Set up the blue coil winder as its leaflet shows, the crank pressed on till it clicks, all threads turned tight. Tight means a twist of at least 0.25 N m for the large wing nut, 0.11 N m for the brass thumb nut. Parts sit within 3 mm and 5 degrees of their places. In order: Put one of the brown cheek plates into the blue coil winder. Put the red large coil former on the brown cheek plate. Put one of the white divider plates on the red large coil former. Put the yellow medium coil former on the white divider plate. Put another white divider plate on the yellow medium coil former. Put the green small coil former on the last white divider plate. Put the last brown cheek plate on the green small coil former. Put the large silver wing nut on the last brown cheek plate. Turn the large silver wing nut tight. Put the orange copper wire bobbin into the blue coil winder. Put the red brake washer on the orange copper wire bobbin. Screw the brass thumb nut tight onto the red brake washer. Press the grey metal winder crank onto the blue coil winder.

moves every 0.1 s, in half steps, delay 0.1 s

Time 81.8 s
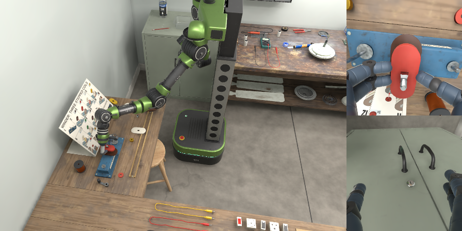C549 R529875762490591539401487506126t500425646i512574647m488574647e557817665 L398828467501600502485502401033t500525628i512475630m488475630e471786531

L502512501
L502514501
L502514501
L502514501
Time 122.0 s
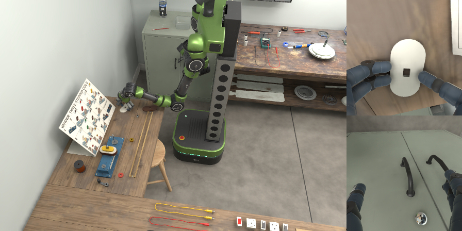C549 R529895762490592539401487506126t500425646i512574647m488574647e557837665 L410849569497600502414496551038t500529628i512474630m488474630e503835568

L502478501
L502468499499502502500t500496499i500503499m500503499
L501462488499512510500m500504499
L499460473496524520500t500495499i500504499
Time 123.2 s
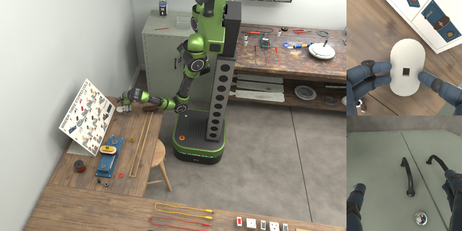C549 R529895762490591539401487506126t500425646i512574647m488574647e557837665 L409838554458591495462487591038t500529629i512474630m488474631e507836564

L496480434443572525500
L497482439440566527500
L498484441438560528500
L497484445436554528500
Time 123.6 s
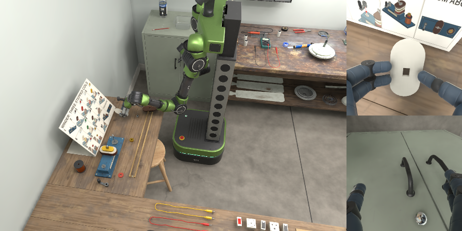C549 R529895762490591539401487506126t500425646i512574647m488574647e557837665 L407835544442581488499514599038t500529629i512474630m488474631e506835561

L498484448434548527500
L498486448430544526500
L497486445426544520500
L496484441421542515500
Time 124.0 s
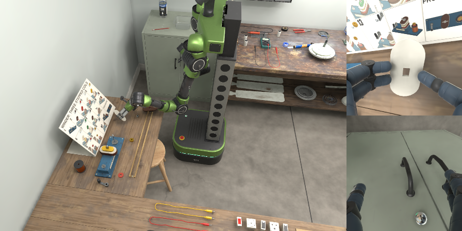C549 R529895762490591539401487506126t500425646i512574647m488574647e557837665 L406832534425563478521554582038t500529629i512474630m488474631e509836562

L495480436413542505500
L494480432410542493500
L493478429407542482500
L492476427406542471500
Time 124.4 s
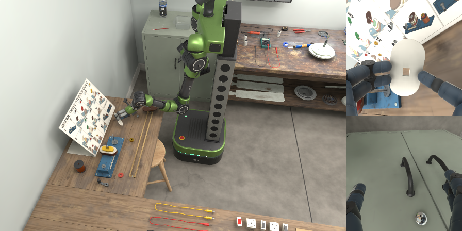C549 R529895762490591539401487506126t500425646i512574647m488574647e557837665 L405830524419551471534581548038t500529629i512474630m488474631e508836562

L492476425407542463500
L492476425410542458500
L492474425417542449500
L492474427425542443500
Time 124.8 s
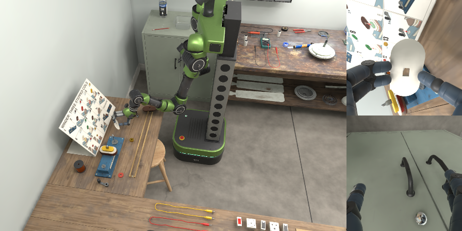C549 R529895762490591539401487506126t500425646i512574647m488574647e557837665 L403826512420549465554584495038t500529629i512474630m488474631e502834560

L492474431434542438500
L492476433446542435500
L493476438455544433500
L492476440461546433500
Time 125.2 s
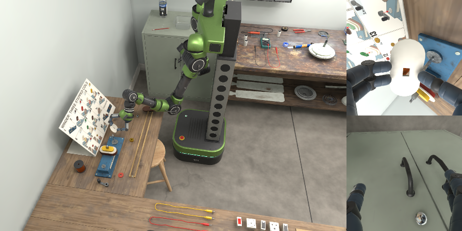C549 R529895762490591539401487506126t500425646i512574647m488574647e557837665 L402823501430561463571554455038t500529629i512474630m488474631e491829556

L492478440467548434500
L492478440470552435500
L493478438474556437500
L493476436476562437500
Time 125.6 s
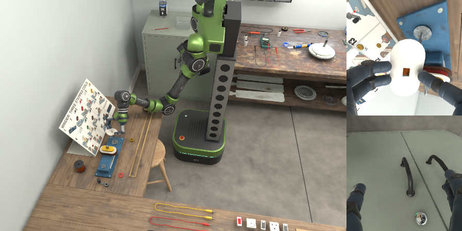C549 R529895762490591539401487506126t500425646i512574647m488574647e557837665 L401820492446577467568517429038t500529629i512474630m488474631e482823550

L493476436480564440500
L493478436485566442500
L493478438491566443500
L492480440499566446500
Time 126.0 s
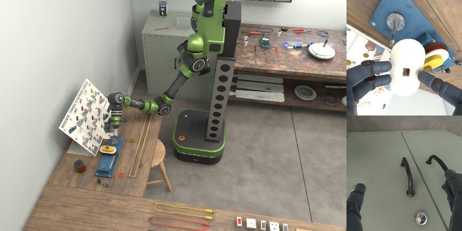C549 R529895762490591539401487506126t500425646i512574647m488574647e557837665 L399817482463590475540491409038t500529629i512474630m488474631e475817543

L492482442504566449500
L493484444510564451500
L492492446517558455500
L495500451520550458500
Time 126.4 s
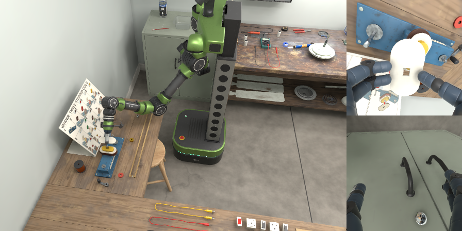C549 R529895762490591539401487506126t500425646i512574647m488574647e557837665 L398816472487599489498489401038t500529629i512474630m488474631e469807534

L497502466516534471500
hold
L502498494
hold
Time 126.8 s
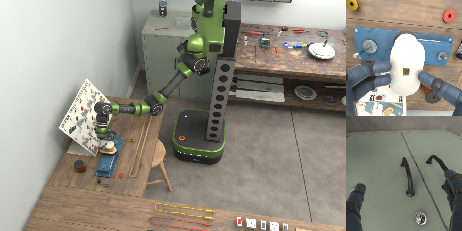C549 R529895762490591539401487506126t500425646i512574647m488574647e557837665 L398816467499600497483497402038t500529629i512474630m488474631e466800529

L502498501500500500500
hold
hold
hold
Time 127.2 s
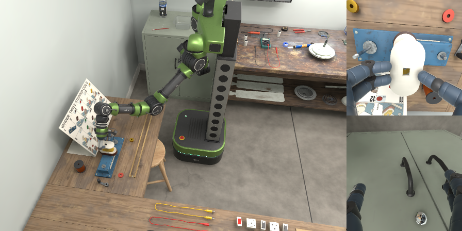C549 R529895762490591539401487506126t500425646i512574647m488574647e557837665 L398816467499600497483497402038t500529629i512474630m488474631e466800529

L505500504
L507502504500498500500
L507506504
L504508501
L502512501
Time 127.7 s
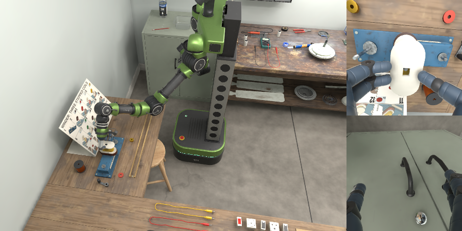C549 R529895762490591539401487506126t500425646i512574647m488574647e557837665 L398817468499600497483497401038t500529629i512474630m488474631e466801529

L502512501
L503514503
L503512503
L503512503
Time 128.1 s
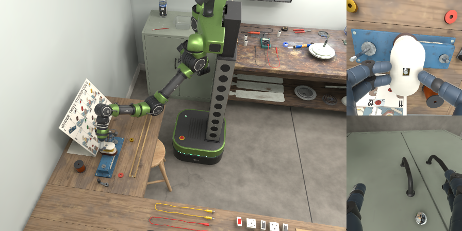C549 R529895762490591539401487506126t500425646i512574647m488574647e557837665 L398820468499600497484497401038t500529629i512474630m488474631e467801530

L502512501
L502514501
L502514501
L502512501
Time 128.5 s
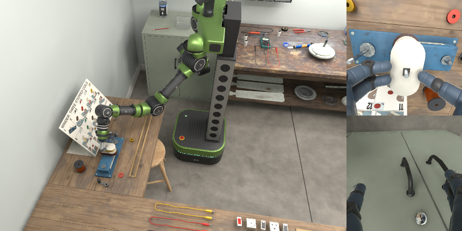C549 R529895762490591539401487506126t500425646i512574647m488574647e557837665 L398822468499600497483497401038t500528629i512474630m488474631e467802530

L502512501
L502512501t500489495i500509496
L502514501
L502514501
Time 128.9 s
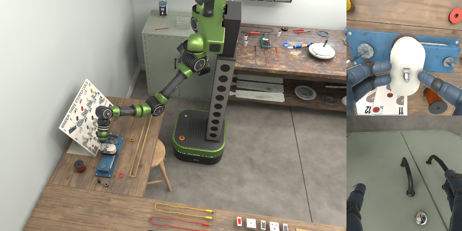C549 R529895762490591539401487506126t500425646i512574647m488574647e557837665 L398824468499600497483497401038t500528629i512474630m488474631e468803530

L502512501
L502508501
hold
hold
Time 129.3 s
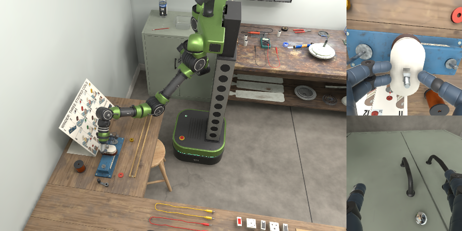C549 R529895762490591539401487506126t500425646i512574647m488574647e557837665 L398826468499600497484497401038t500528629i512474630m488474631e468804531

L501500502t500491496i500507497m500506498
L501498502t500497499i500502499m500502499
L501496502t500501500i500499500m500499500
L502492501t500502500i500498500m500498500
L502486501t500504500i500496500m500496500
L502480501i500495500m500494500
L501470502
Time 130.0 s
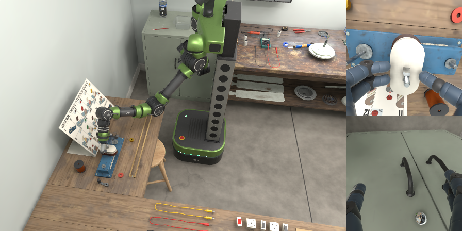C549 R529895762490591539401487506126t500425646i512574647m488574647e557837665 L398825467499600497483497401044t500532629i512470630m488470631e468803530

L503458503m500497500
L507442510497500503500m500499500
L515426521493500509500
L532416542484500518500
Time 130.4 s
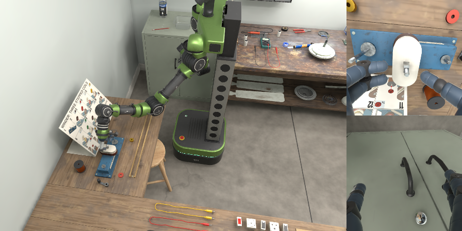C549 R529895762490591539401487506126t500425646i512574647m488574647e557837665 L399817468497600496484496401047t500532629i512468630m488468631e467802530

L548414564477500529500
L562418582473500536500
L569424594472502540500
L570428605474502540500
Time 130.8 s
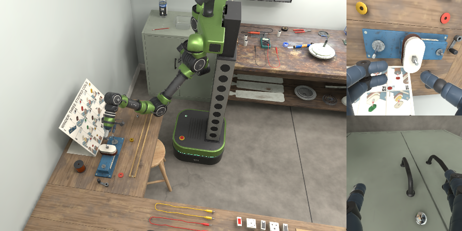C549 R529895762490591539401487506126t500425646i512574647m488574647e557837665 L406805479480596483485480403047t500532629i512468630m488468631e474813538

L568432613477502537500
L552442625485502531500
L535456635493502525500t500501501
L508474641501504517500
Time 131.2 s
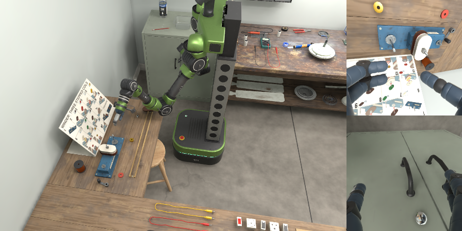C549 R529895762490591539401487506126t500425646i512574647m488574647e557837665 L414795497462589474489467406048t500533629i512468630m488468631e481822549

L488490644509504513500
L472500644512506508500
L465506644515506506500
L462508643515506504500
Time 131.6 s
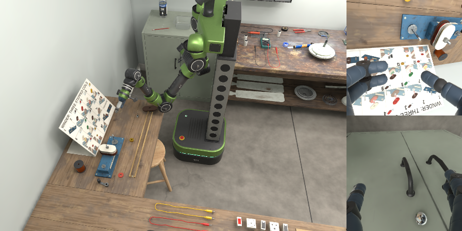C549 R529895762490591539401487506126t500425646i512574647m488574647e557837665 L411794520456587479489471405048t500533630i512468630m488468631e480824559

L460508642515506504500
L460508642515506504500
L460508642515504504500
L460508642516504502500
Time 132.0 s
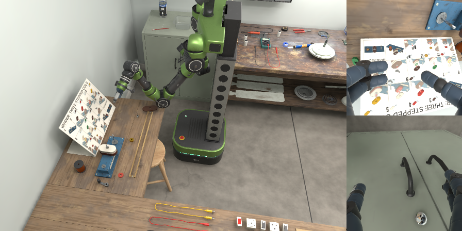C549 R529895762490591539401487506126t500425646i512574647m488574647e557837665 L404796542454588487487478403048t500533630i512468630m488468631e478824569

L460508642515506504500
L460510642517506507500
L462510643516506509500
L462510641516506509500
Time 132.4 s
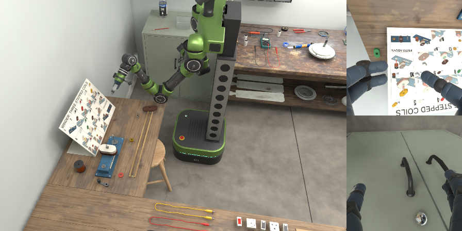C549 R529895762490591539401487506126t500425646i512574647m488574647e557837665 L398797565451587495485486402048t500533630i512468630m488468631e476822578

L462510641516506509500
L460510640515506504500
L456512639515506500500
L447524628513506491500
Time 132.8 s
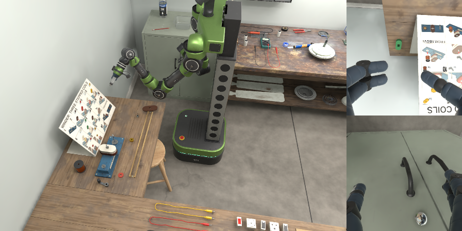C549 R529895762490592539401487506126t500425646i512574647m488574647e557837665 L391799588448586504482493402048t500533630i512468630m488468631e475820588

L437542611507504481500
L430562570502502470500
L426578527495502459500
L429584488492500454500
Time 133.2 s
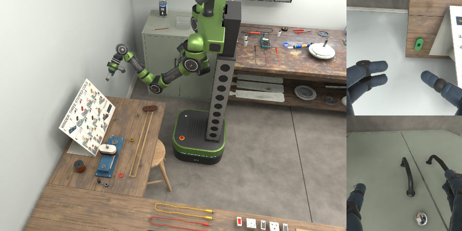C549 R529896762490592539401487506126t500425646i512574647m488574647e557837665 L379809602464593505480498402048t500533630i512468630m488468631e468813593

L433586466491500452500
L436588453491500452500
L436592448492502454500
L440592448494502463500
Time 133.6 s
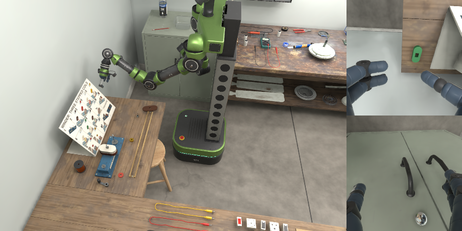C549 R529895762490592539401487506126t500425646i512574647m488574647e557837665 L370822597487599501479498402048t500533630i512468630m488468631e457802592

L443590451496502472500
L458580459
L469568468500500492500
L485546481
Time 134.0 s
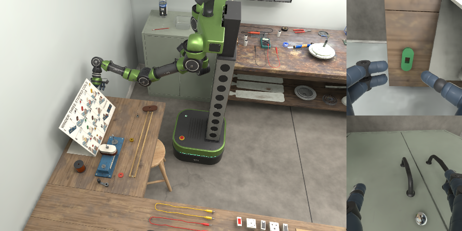C549 R529895762490592539401487506126t500425646i512574647m488574647e557837665 L363835590500600499478499402048t500533630i512468630m488468631e450793589

L493524490
hold
hold
hold
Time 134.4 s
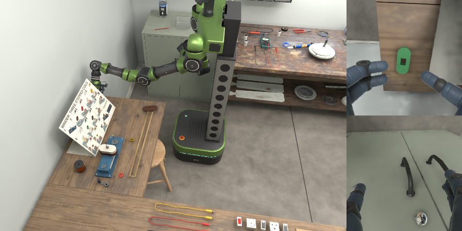C549 R529895762490592539401487506126t500425646i512574647m488574647e557837665 L361839589500600499479499402048t500533630i512468630m488468631e450792589

hold
L504516499500502500500t500496500i500504501m500504500
L504532501t500495500i500505501m500505500
L506548502498504499500m500505500
L504554501t500495500i500505500m500505500
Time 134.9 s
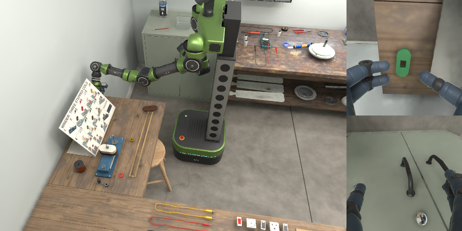C549 R529895762490592539401487506126t500425646i512574647m488574647e557837665 L362844589500600499477499403040t500529630i512473631m488472631e450793589

L504548501t500497498i500502499m500502499
L504538501t500497500i500502500m500503500
L502524501t500496498i500503499m500503499
Lt500500501i500501500m500500501
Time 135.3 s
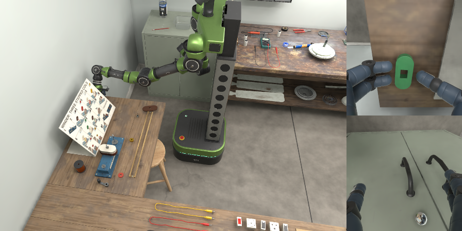C549 R529895762490592539401487506126t500425646i512574647m488574647e557837665 L362850590500600498477499403033t500525629i512475631m488475630e451793589

Lm500500501
L502500499t500501501
Lt500501501
Lt500501501
Lt500497501i500504500m500504500
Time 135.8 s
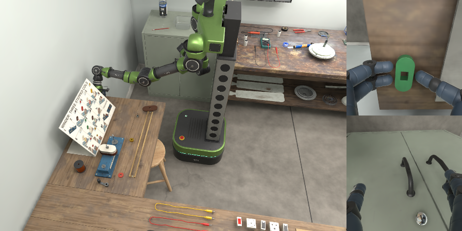C549 R529895762490592539401487506126t500425646i512574647m488574647e557837665 L362850590500600498477498403032t500525629i512476630m488476631e451793589

Lt500496501i500505500m500505500
Lt500495500m500505500
Lt500495500i500505500m500505500
Lt500495500i500505500m500505500
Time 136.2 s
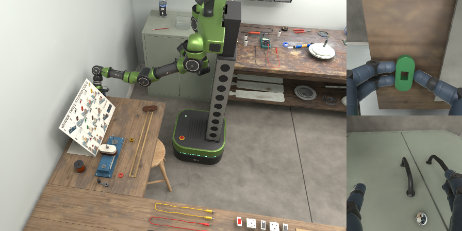C549 R529895762490592539401487506126t500425646i512574647m488574647e557837665 L362850589500600498477498403023t500521630i512481631m488481631e451793589

Lt500499499i500501499m500502499
Lt500495497i500503498m500504498
Lt500491494i500506496m500506496
Lt500489494i500507497m500507496
Lt500490495
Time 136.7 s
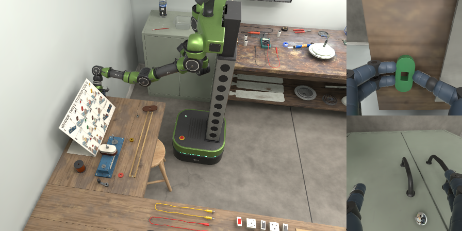C549 R529895762490592539401487506126t500425646i512574647m488574647e557837665 L362850590500600498477498403021t500520628i512481630m488482630e451793589

Lt500491496m500507497
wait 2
L502498499
L502496499
L502492499
L502486499
L502478499
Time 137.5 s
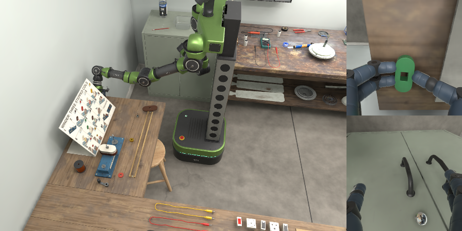C549 R529895762490592539401487506126t500425646i512574647m488574647e557837665 L362849589500600499477499403021t500519628i512481630m488481630e451794589

L506468502
L521456506
L546444513501500502500
L578438524502500509500
